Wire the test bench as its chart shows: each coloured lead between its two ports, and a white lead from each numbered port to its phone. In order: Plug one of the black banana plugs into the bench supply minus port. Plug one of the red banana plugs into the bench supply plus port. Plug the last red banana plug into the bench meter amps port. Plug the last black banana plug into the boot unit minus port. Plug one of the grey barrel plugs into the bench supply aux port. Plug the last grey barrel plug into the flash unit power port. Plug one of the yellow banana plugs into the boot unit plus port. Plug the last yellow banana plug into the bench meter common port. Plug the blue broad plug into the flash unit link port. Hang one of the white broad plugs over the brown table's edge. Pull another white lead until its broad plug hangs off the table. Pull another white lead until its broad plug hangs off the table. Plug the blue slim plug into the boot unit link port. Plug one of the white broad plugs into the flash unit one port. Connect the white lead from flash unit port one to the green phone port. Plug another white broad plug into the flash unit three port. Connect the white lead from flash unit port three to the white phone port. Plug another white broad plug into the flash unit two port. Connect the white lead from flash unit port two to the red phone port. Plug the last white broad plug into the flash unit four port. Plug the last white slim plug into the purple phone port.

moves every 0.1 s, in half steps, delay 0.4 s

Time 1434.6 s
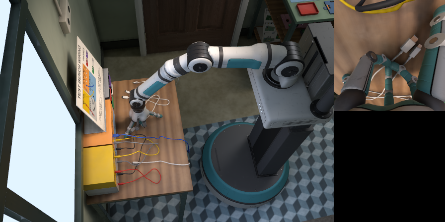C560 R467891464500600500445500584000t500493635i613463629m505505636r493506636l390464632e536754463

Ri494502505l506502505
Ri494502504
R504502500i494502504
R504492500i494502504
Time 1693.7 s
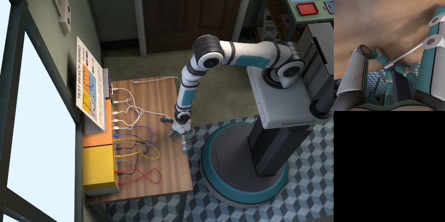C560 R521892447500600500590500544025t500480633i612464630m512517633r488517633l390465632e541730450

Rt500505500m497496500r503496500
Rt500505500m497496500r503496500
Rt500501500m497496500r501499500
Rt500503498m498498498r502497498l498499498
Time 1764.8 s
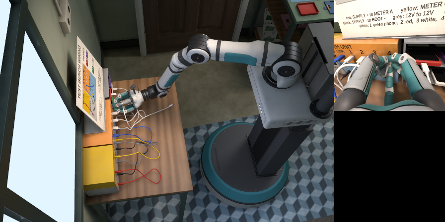C560 R436861471407509465490586549007t500490645i510495645m508511646r494508646l486495646e538764483

Ri509499502m504505501r494508502
Rt500497501i504499501m502503501r497504501l495498501
Rm500501500r499501500
Rt500498500i501499500m501501500r499501500l494497501
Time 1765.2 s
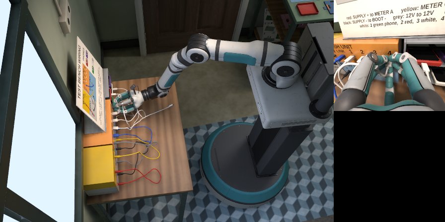C560 R437861471407509466490586549015t500484646i514495645m510514646r492511645l484495646e538763483

R512496501m501501500
R524496501500500498500r499502500l495497501
R536494502i501500500r499501500
R544494503499500496500
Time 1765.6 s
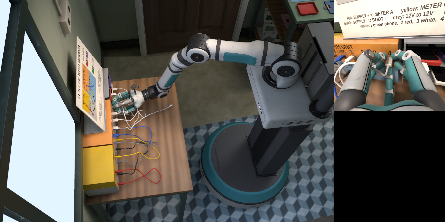C560 R437861471406509466490586550026t500479647i520494647m512517647r488517647l480494646e538763483

R546496506l501500500
R544494505500500498500l502501500
R546494504500500496500l503501500
R546490504500500496500t500498500i502499500m501502500r499502500l500501500
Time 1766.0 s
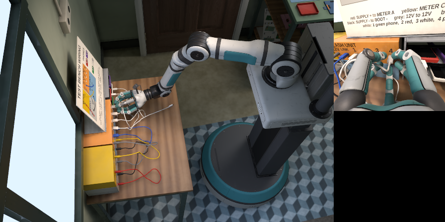C560 R442860472407510466491586550029t500477646i521493647m513518647r487518647l476492647e538759484

R546478506501500494500t500495500i505498500m503505500r497505500l496499500
R546462506501500490500t500491500i509497500m505507500r495507500l492498500
R552442504502500486500t500489500i511497500m507509500r493509500l490497500
R562430506502500482500t500490500i510497500m506509500r494509500l490497500
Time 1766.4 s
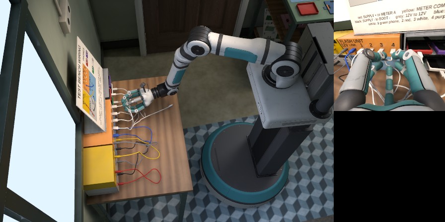C560 R452859473407513466494587550030t500477646i521493647m513518647r487518647l477492647e539753487

R572430507504502480500i507498500
R582438504507506479500
R599450500513512473500r499501500
R611462500520518470500
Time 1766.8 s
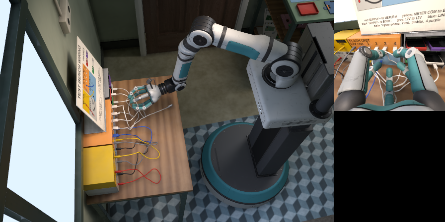C560 R461852474408520467500586550045t500469646i529491647m517524647r483524647l471491647e541741488

R611470500522518472500
R599478498519514474500
R572486501512510481500
R544490501507506489500
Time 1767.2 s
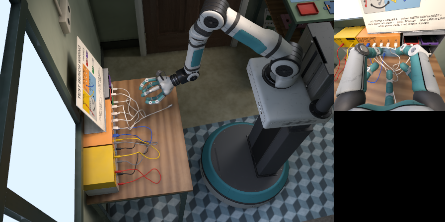C560 R479840476411537473517582555059t500463646i535489647m521530647r479530647l465489647e550716487

R520496500505502493500
hold
R502500500500500500500
R502498502
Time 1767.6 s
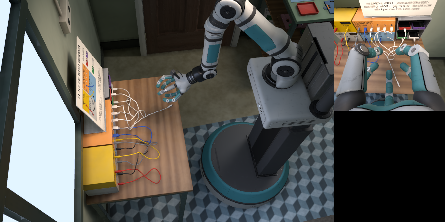C560 R500835476417555489537569563059t500463646i535489647m522530647r478530647l464489647e561700481

hold
hold
hold
Rt500497501i504499501m502502501r498502501l496499501
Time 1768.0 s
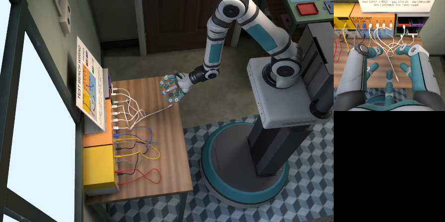C560 R502835476419557491539566564059t500463646i535489647m522530647r478530647l464489647e562698480

Rt500485505i518494503m509512504r491512504l477492504
Rt500470505i549484499m518524504r483524504l450484499
Rt500456500i561480491m526535500r474536500l440480490
Rt500463496i555482484m524532496r476532496l449483483
Rt500477495i535488482
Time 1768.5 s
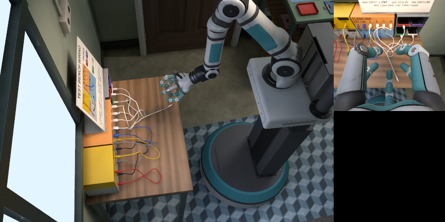C560 R502835476419557491539566564061t500461647i537488647m522531647r478531647l463488648e562698480

Rt500489497
Ri508497493l490497491
Rt500498500i504499496
Rr500501500
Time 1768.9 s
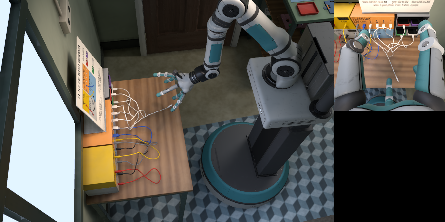C560 R502835476419557491539566564156t500414648i604466637m551569648r449569648l398466638e562698480

R504500502504498499500t500505500m498497500r503497500l497499498
R503506504513494494500t500509500i503499497m496495500r505494500
R503514506526486485500t500511500m494492500r506492500
R505524511541476475500t500510500m494492500r506492500
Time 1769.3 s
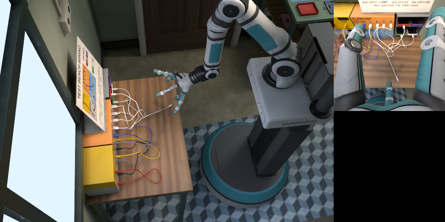C560 R502835476419557491539566564158t500409647i610464632m553572647r447572646l389464630e562698480

R506532515553464466500t500508500m494491500r506491500
R508540519558456457500t500506500m493491500r506491500
R507538521552454456500t500505500m493491500r507491500
R506530515539460461500t500505500m493491500r507491500
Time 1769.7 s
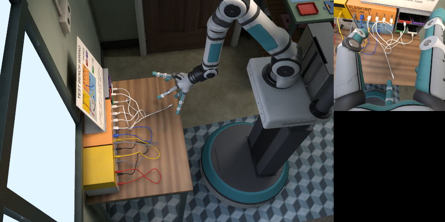C560 R503838477424565493539553575146t500419647i610464632m548566647r453565647l387463629e563697479

R506526515530466466500t500506500m494491500r507491500
R505522511522470472500t500507499m493491500r507491500
R503518506511476477500t500508500m493491500r507490500
R503514508504482482500t500509500m493491500r507490500
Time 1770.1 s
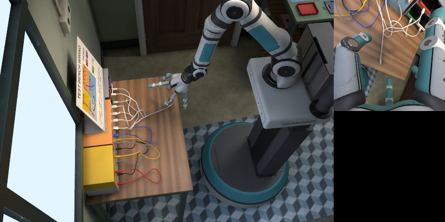C560 R505848482450586503516505599120t500428647i610464632m539554647r461554647l387463629e563695475

R503512508502484484500t500509500m493490500r507490500
R505512507504484484500t500509500m493490497r507490496
R503508506503488488500t500508500m493490493r507490492
Rt500509500m493490489r507491489
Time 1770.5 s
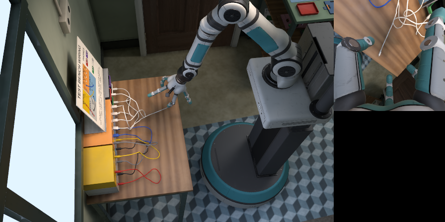C560 R506852484465594505496493600097t500438647i610464632m531544647r469543647l387463629e561697475

Rt500510499m494491488r506492489
Rt500511496m494492492r506492493
Rt500512492m494492496r506491497
Rt500511489m495493499r505493499
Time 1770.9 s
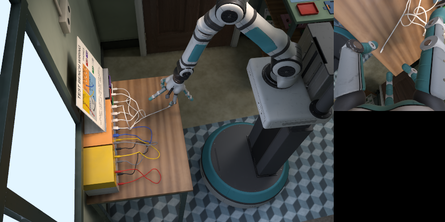C560 R506854485472596505487491599072t500447647i610464632m524533643r477532642l387463629e560699475

Rt500510489m498497499
Rt500510493m498497500
Rt500509497
R502498500500500500500t500508499
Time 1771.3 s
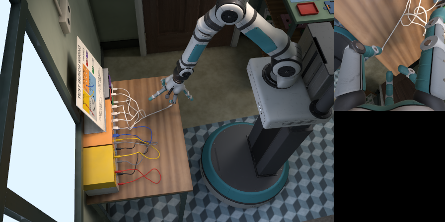C560 R506854485472596505488491599047t500461641i610464632m516523633r484522633l387463629e560699475

Rt500496502m499498499r501498499
Rt500497501i504499496m500500499r499500500
R502500502t500503500m500500499r499500500
R502502502500498500500m500500501r500501500
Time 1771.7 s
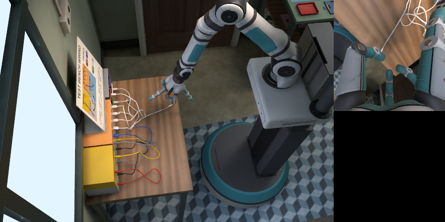C560 R506854485472596505488492599033t500473633i610464632m514519633r486519633l387463629e560699475

R502504500502498498500t500505499m500500501
R502506500502498498500
R502510500500496496500
R503526504501490490500
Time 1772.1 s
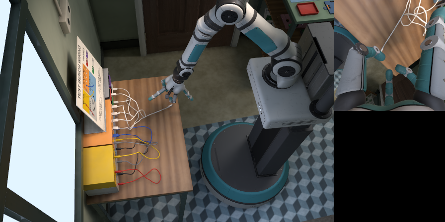C560 R506855485472596505487491599032t500474634i611464631m514518632r486518633l387463629e560699475

R503548508502484484500
R503562510500480480500
R501564510499476480500
R503564508499476480500
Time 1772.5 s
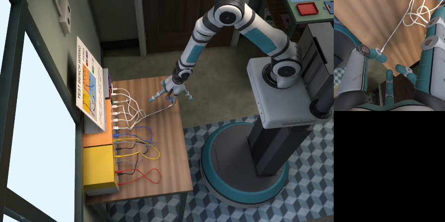C560 R506857485475597505484491598030t500477633i611464631m514518633r487519632l387463629e558700475

R505562509498478482500
R503552508498482486500
R501538506497488490500
R501520504497492494500
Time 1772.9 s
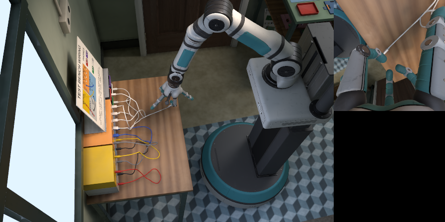C560 R507871487489599503467494594030t500477633i611464631m514518633r487519632l387463629e551711478

hold
hold
R504498499
hold
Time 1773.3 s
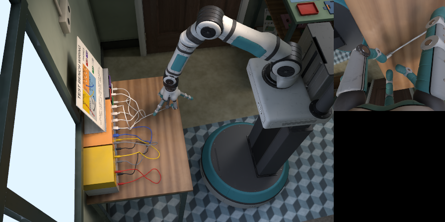C560 R507881488499600500456499590030t500477633i611464631m514518633r487519632l387463629e545723480

hold
R500510502
R501522504
R503530504
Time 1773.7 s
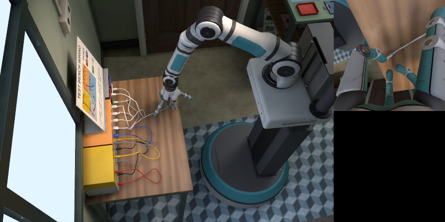C560 R508881488500600500455500589030t500477633i611464631m514518633r487519632l387463629e544724480

R501532504
R501528504
R502522502
R502514500
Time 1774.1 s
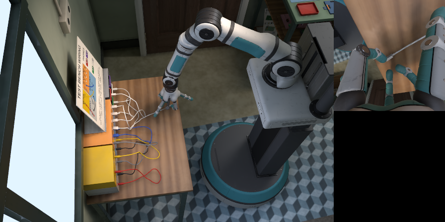C560 R508885489500600500455500589030t500477633i611464631m514518633r487519632l387463629e544726481

R502512500
hold
R502500500
hold
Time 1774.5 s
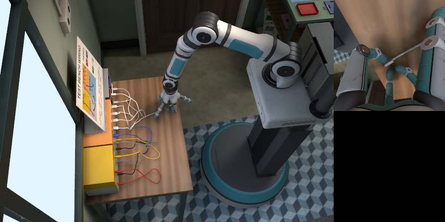C560 R508891489500600500455500589030t500477633i611464631m514518633r487519632l387463629e542732482

hold
Rt500502500i502499498m499498500r501499500
Rt500505500m497496500r503496500
Rm497496500
Rt500505500m497496500r503496500
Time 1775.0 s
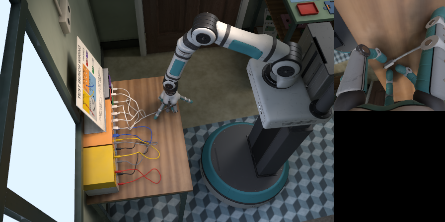C560 R508892489500600500455500589030t500477633i611464631m514518633r487519632l387463629e541733482

Rt500505500m497496500r503496500
Rt500505500m497496500r503496500
Rt500505500m497496500r503496500
Rt500505500m496495500r503496500
Rt500506500r503496500
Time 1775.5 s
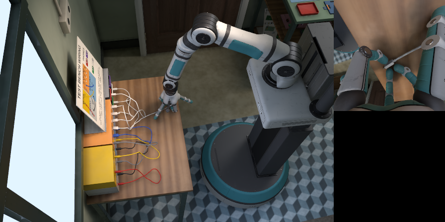C560 R508892489500600500455500589021t500482633i611464631m511515633r489515632l387463629e541733482

Rt500506500m496495500r503496500
Rt500501499m499498498r500499499
Rt500505494i499500500m496495494r503495495l502501501
Rt500510490i497501503m493491490r506492491l504502504
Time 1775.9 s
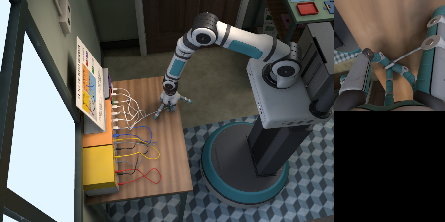C560 R508892489500600500455500589010t500488633i611464630m508510633r492511633l387463629e541733482

Rt500513488i494502505m492489489r508490490l506502505
Ri494502505l506502505
Ri494502505l506502505
Ri494502505l506502505
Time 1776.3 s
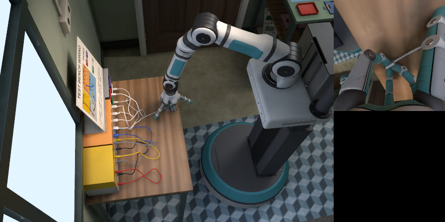C560 R508892489500600500455500589007t500490633i611464631m507509634r493510633l388463630e541733482

Rl506502504
Rl506502504
R502498500i495502504m493488489l505501503
R502488500l506502504
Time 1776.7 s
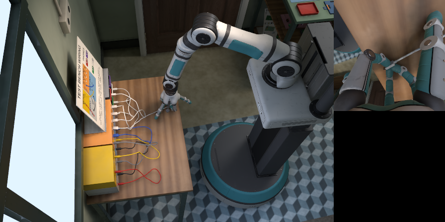C560 R508892489500600500455500589005t500490632i606465636m506509633r494509632l395466636e541733482

R506476501502502500500
R522466503503504504500
R540464503505506511500
R558478505504508515500
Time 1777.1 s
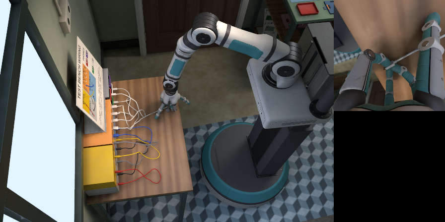C560 R508892489499600499455500589005t500490632i604466637m506509633r494509632l401468640e541733482

R568494504502510518500
R570502505504510519500
R567502508500514520500
R567504510491520521500
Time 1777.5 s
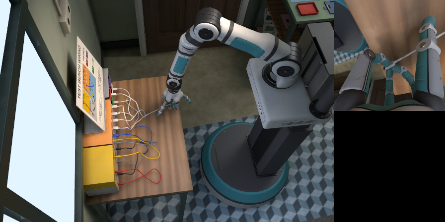C560 R512886490496600502458497591005t500490632i600468640m506509633r494509632l406469643e544726482

R568506506485522522500
R562518504482522530500
R554540505479520540500
R540556503480514546500
